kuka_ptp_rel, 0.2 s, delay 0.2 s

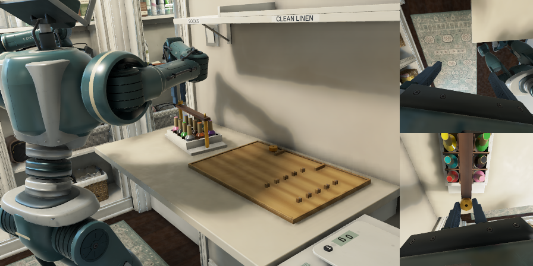R joints 90 3 -80 54 -96 98 160, 562 -4 143, 0 0 -100, -95 32 0, 27. L joints 146 74 -121 134 -63 98 -162, 290 282 231, 0 0 -100, -64 -77 0, 110. Torso joints 404. Base. Camera -594 -876 483, 78 53 -32, 54 -84 -8

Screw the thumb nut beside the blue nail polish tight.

R: PTP_REL {A1 0.04, A2 -0.03, A3 -0.01, A4 -0.08, A5 0.02, A6 0.01, A7 0.09}
R: GRIP(37.0)
